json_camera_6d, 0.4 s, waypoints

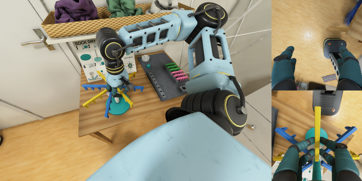R -72 5 425, -2 58 81, -74 54 -41, 6, tips 18 -10 131, 19 12 130, -19 11 130, -19 -11 130. L -483 252 231, 0 59 81, 79 -50 36, 112, tips 19 66 131, 19 -66 131, -19 -66 131, -19 66 131. Base. Head -38 54. Camera 572, 0 -59 -81
{"right": {"position": [-0.072, 0.005, 0.425], "rotation": [0.677, 0.604, -0.420, -0.735, 0.543, -0.406], "gripper": 0.006, "thumb": [0.018, -0.010, 0.131], "index": [0.019, 0.012, 0.130], "middle": [-0.019, 0.011, 0.130], "ring": [-0.019, -0.011, 0.130]}, "left": {"position": [-0.483, 0.252, 0.231], "rotation": [-0.616, -0.637, 0.463, 0.788, -0.499, 0.361], "gripper": 0.112, "thumb": [0.019, 0.066, 0.131], "index": [0.019, -0.066, 0.131], "middle": [-0.019, -0.066, 0.131], "ring": [-0.019, 0.066, 0.131]}, "base": [0.000, 0.000, 0.000], "head": [-0.663, 0.943]}

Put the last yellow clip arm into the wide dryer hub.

{"right": {"position": [-0.073, 0.006, 0.427], "rotation": [0.678, 0.603, -0.420, -0.735, 0.540, -0.411], "gripper": 0.000, "thumb": [0.018, 0.007, 0.123], "index": [0.019, -0.012, 0.117], "middle": [-0.019, -0.012, 0.117], "ring": [-0.019, 0.011, 0.118]}, "left": {"position": [-0.483, 0.252, 0.231], "rotation": [-0.616, -0.638, 0.462, 0.788, -0.499, 0.361], "gripper": 0.112, "thumb": [0.019, 0.066, 0.131], "index": [0.019, -0.066, 0.131], "middle": [-0.019, -0.066, 0.131], "ring": [-0.019, 0.066, 0.131]}, "base": [0.000, 0.000, 0.001], "head": [-0.654, 0.942]}
